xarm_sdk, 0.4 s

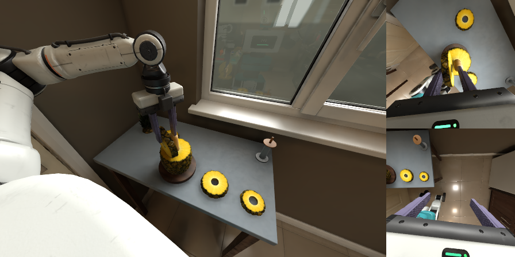R 402 -282 413, 0 0 -100, 0 -100 0, 128. L 368 300 218, 0 0 -100, 94 -33 0, 46. Base. Head 33 40. Camera 142 46 523, 65 41 -64, 54 -84 0
right.set_servo_cartesian([402.3, -282.3, 413.3, -179.9, 0.0, -0.1])
right.set_gripper_position(850)
left.set_servo_cartesian([367.9, 299.6, 218.4, -179.9, -0.1, 70.8])
left.set_gripper_position(304)
base.move(0.0, 0.0, 0.0)
head.move(32.5, 40.1)

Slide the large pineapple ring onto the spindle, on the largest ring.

left.set_servo_cartesian([368.0, 299.5, 218.3, -179.9, 0.0, 70.8])
left.set_gripper_position(264)
